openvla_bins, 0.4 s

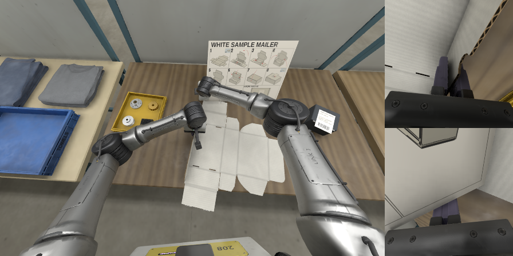R 55 -205 758, -5 -11 99, 8 99 11, 0. L 12 19 639, 1 41 91, -100 -4 4, 8. Base. Head -4 66. Camera 645, 0 -41 -91

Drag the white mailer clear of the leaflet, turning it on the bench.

128 128 128 128 128 128 0 128 128 128 128 128 128 0 128 128 128 128 128
